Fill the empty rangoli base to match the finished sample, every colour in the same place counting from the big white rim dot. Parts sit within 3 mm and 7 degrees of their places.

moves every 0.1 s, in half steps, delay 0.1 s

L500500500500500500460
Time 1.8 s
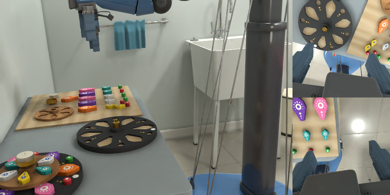C517 R436551624500600500470500595094e515502624 L453523495500600500470500595094e528488510

R507498501 L505508497500496500500
R519496502500502500500 L512520492500490500500
R538496504500504500500 L523542484500482500500
R557496504500506500500 L533564477500472500500
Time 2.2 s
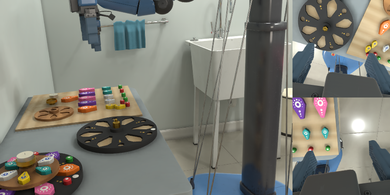C517 R440550624500600500471500596094e519504624 L455528494500600500463500593077e531491509

R573496505500508500500 L542580471500466500500
R585494506500510500500 L545588469500462500500
R590494508500510500500 L542580473500466500500
R590494508500510500500 L533566477498472501500
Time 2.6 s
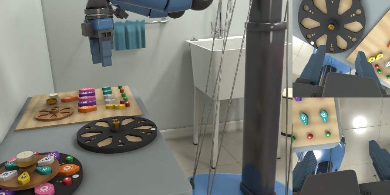C517 R457549625499600500478500598094e535510624 L464546487501600500440500580054e540497508

R586496508499510498500 L523546484499480503500
R580496506499508498500 L515526490501488502500
R567496505500508500500 L506514495500494500500
R554496505501506497500
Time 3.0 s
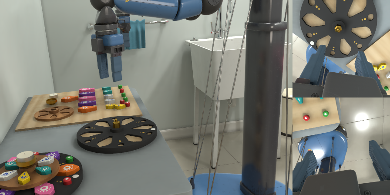C517 R475548627499600500485500599094e552512624 L468554485500600500431500573054e544500508

R539498503501504497500 L500500500
R523500502
R512500501
hold
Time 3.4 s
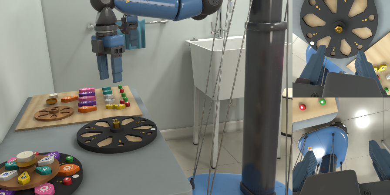C517 R481548627500600500487500599094e557512624 L468554485500600500431500573054e544500508

hold
hold
B502497498
B505488492
B510477484
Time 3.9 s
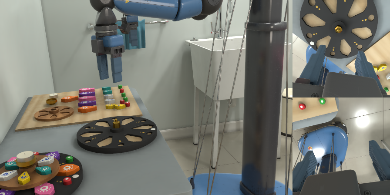C517 R481547628500600500487500599094e556512626 L467554486500600500432500573054e542500510

B516466477
B520456471
B522448466
B524444462
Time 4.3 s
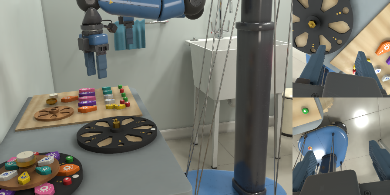C517 R473547650500600501495499600094e547512644 L449554509500600500437499578054e524500530

B525443461
B524443462
B523447464
B521452467
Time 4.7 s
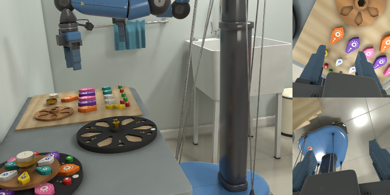C517 R464548685500600500506500600094e538512669 L424554548500600500447500585054e501500559

B518459472
B514469479
B509480486
B504491494
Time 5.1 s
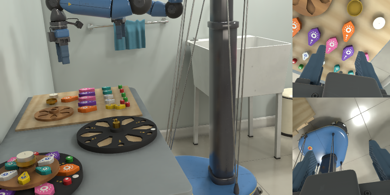C517 R461548709500600499514501599094e534512685 L410554575500600499454501589054e490500577

hold
hold
hold
hold
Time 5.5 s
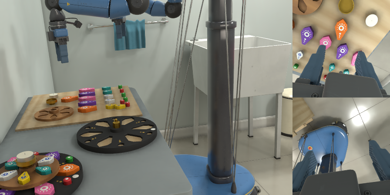C517 R462547709500600500514500599094e534512685 L410554575500600500454500589054e490500577

hold
hold
hold
hold
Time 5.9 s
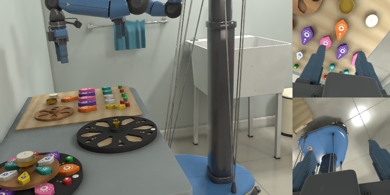C517 R461548710500600500514500599094e534512685 L409554577500600500454500589054e489500577

hold
R501502497 L501502497
R500512500e500512500 L500512500e500512500
R499526503e500526500 L499524503e500526500
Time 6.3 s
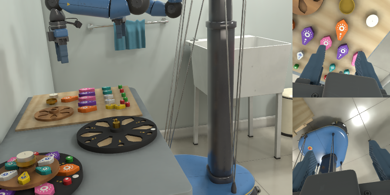C517 R461548709500600500514500599094e534513685 L410554576500600500454500589054e490500577

R499538503e500538500 L499538503e500538500
R500546500e502542499 L500548500e500542500
R502550499e502542499 L502550499e500542500
R502544499e502540499 L502544499e500540500
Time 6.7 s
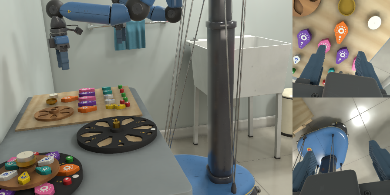C517 R461557709500600500514500599094e534521685 L410564576500600500454500589054e490509577

R500538500e500540500 L500538500e500540500
R500538500e500540500 L500538500e500540500
R500538500e500540500 L498538501e500540500
R500542500e500540500 L500542500e500540500
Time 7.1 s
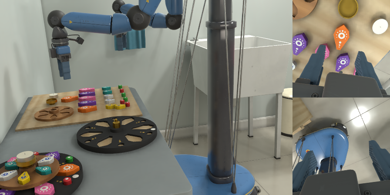C517 R461567709500600500514500599094e534530685 L410573576500600500454500589054e490518577

R500540500e500540500 L500540500e500540500
R500538500e500540500 L500538500e500540500
R500536500e500540500 L500536500e500540500
R500538500e500540500 L500536500e500540500
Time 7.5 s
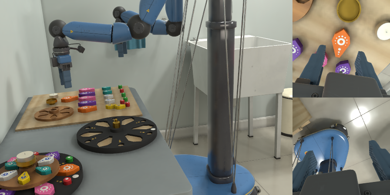C517 R461575709500600500514500599094e534539685 L410582576500600500454500589054e490527577

R500532500e498540501 L500532500e500540500
R500520500e496534502 L500520500e500534500
hold
hold
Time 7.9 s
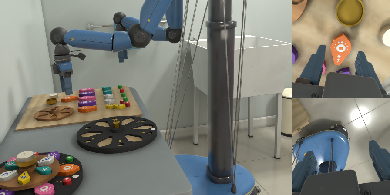C517 R461581709500600500514500599094e534546685 L410587576500600500454500589054e489534577

hold
hold
hold
L502522499500502500500
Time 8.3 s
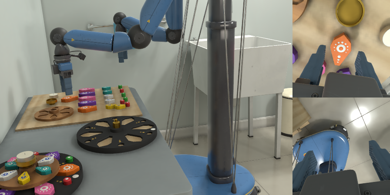C517 R461581709500600500514500599094e534546685 L410587576500600500454500589054e489533577

L502540499
L502534499
L500520500
hold
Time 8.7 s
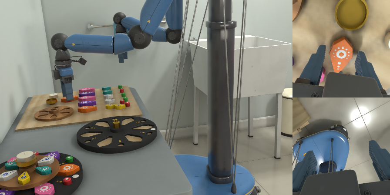C517 R461581709500600500514500599094e534546685 L410594576500600500455500589054e490533577

hold
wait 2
L500500500500500500478
hold
hold
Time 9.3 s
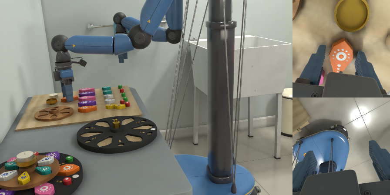C517 R461581709500600500514500599094e534546685 L410594576500600500455500589054e490533577

hold
hold
hold
L502496499
L502480499
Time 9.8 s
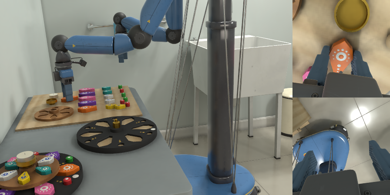C517 R461581709500600500514500599094e534546685 L410594576500600500455500589040e490533577

L502462499
L510452489500492500500
L522450476500478500500
L538460459499462498500
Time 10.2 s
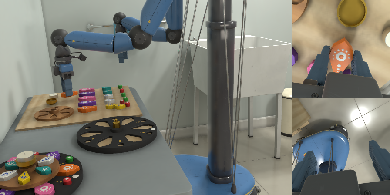C517 R461581709500600500514500599094e534546685 L411586574499600500451500587040e492535576

L553474444501448497500
L567488428502434499500
L574496418500424500500
L576500414499422498500
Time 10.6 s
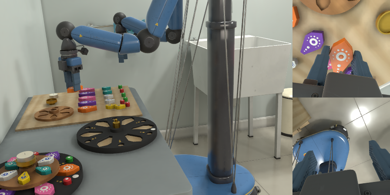C517 R461581709500600500514500599094e534546685 L424581561500600501419499558040e503539572

L577502416499422498500
L577502416499422498500
L577500416499422498500
L576500414497422499500
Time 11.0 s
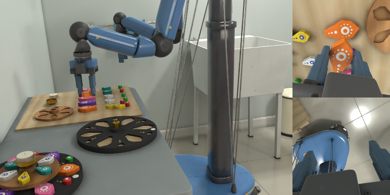C517 R461581709500600500514500599094e534546685 L441581542500600501400500502040e514543569

L578500414497422499500
L578500414499422498500
L576500414499422498500
L577500416499422498500
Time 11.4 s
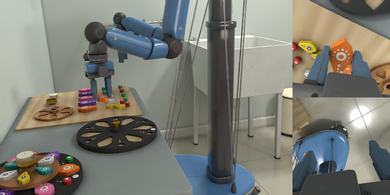C517 R461581709500600500514500599094e534546685 L458581523500600501416500445040e521544567

L577500416499424498500
L576500414497424499500
L575500415497424499500
L572500419500426500500
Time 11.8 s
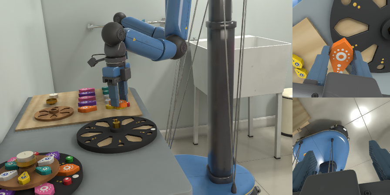C517 R461581709500600500514500599094e534546685 L475581505500600500461500408040e524544563

L566500426500432500500
L553500439499446498500
L539500452499458498500
L526500467497472499500
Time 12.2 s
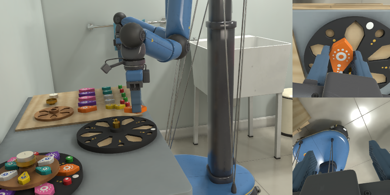C517 R461581709500600500514500599094e534546685 L488581491500600501507501400040e525543557

L515498481497484499500
L507498492
hold
L500500500500500500500
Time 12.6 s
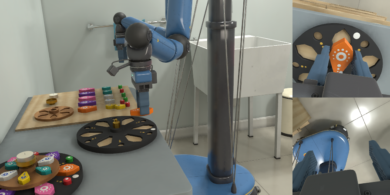C517 R461581709500600500514500599094e534546685 L491581487500600500518500402040e525542556

hold
L500504500
L500516500
L501530502
L500538500
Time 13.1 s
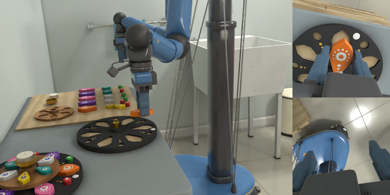C517 R461581709500600500514500599094e534546685 L491583487500600500518500402040e525543557

L500538500
L500530500
L500522500
L502518499
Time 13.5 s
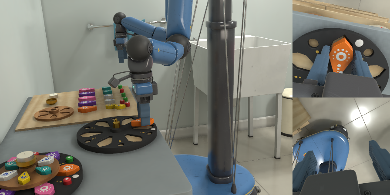C517 R461581709500600500514500599094e534546685 L491591487500600500518500402040e526543558

L502514499
L500508500
hold
hold
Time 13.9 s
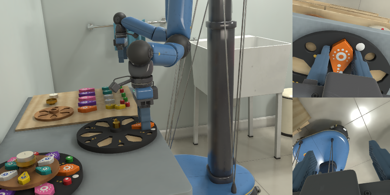C517 R461581709500600500514500599094e534546685 L491593487500600500518500402040e526543558

L500502500500500500513
hold
hold
hold
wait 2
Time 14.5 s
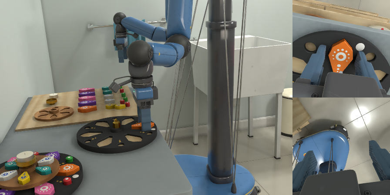C517 R461581709500600500514500599094e534546685 L491594487500600500518500402053e526543558

L500492500
L500474500
L496458506500504500500
L489448519500514500500
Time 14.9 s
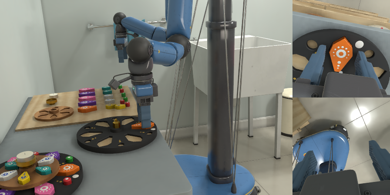C517 R461581709500600500514500599094e534546685 L491589487500600500517500401053e526543558

L479458535500530500500
L467478551500546500500
L458494569502562499500
L448500581502572499500
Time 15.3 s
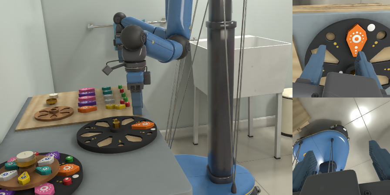C517 R461581709500600500514500599094e534546685 L484583498500600500483500401053e526544563

L444502587502578499500
L445500589501578502500
L445500589501578502500
L445500589500578500500
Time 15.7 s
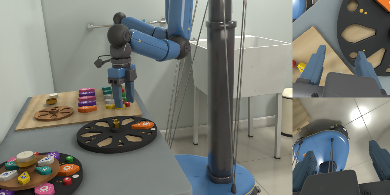C517 R461581709500600500514500599094e534546685 L472583517500600499431500428053e528545571

L443500589502580499500
L443500589503580501500
L442500588503578501500
L442500588503578501500
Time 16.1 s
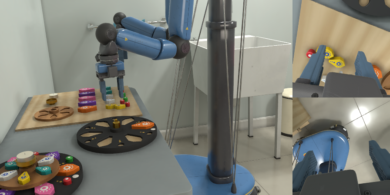C517 R461581709500600500514500599094e534546685 L459583537501600500402501480053e527545573

L443500589501578502500
L445500589501580502500
L442500588502580499500
L441500589502578499500
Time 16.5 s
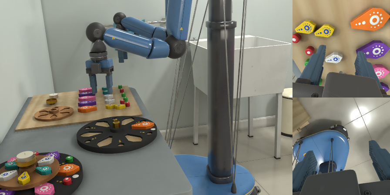C517 R461581709500600500514500599094e534546685 L447583556501600499408501539053e522545575

L443500589503578501500
L443500589503578501500
L443500585501576502500
L448502581501572502500
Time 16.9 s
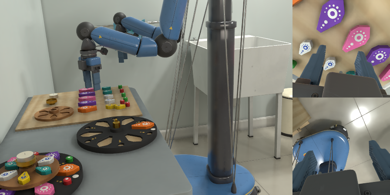C517 R461581709500600500514500599094e534546685 L435583576500600499446501584053e512543577

L455510568503562501500
L464522555502550499500
L474526539500534500500
L485520525501520502500
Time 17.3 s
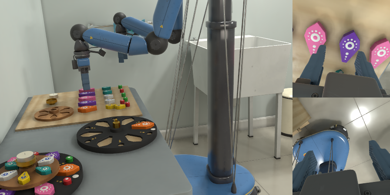C517 R461581709500600500514500599094e534546685 L427587588501600499482501598053e505540581

L493512512501512502500
hold
hold
hold
L500500500
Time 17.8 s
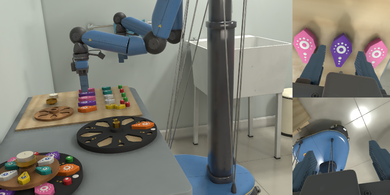C517 R461581709500600500514500599094e534546685 L426589590500600500487500599053e505540581

L500508500500496500500
L498520501500492500500
L499526498500492500500
L499520498
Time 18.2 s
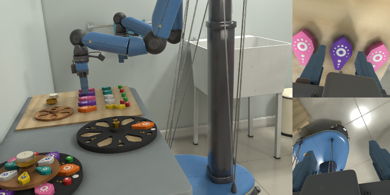C517 R461581709500600500514500599094e534546685 L426593590500600500483500598053e505540581

L500512500
hold
L500500500
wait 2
L500500500500500500479
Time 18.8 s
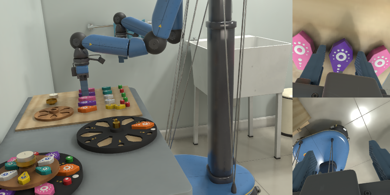C517 R461581709500600500514500599094e534546685 L426594590500600500482500598053e505540581

hold
hold
hold
hold
hold
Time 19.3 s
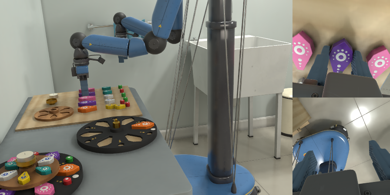C517 R461581709500600500514500599094e534546685 L426594590500600500482500598040e505540581

L502488499
L502470499
L504456494500504500500
L511448481500514500500
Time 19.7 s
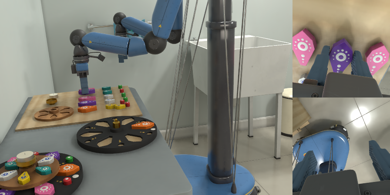C517 R461581709500600500514500599094e534546685 L426589589500600500484500599040e505540581

L524454462500528500500
L538468440500542500500
L550484418499554498500
L556494404499566498500
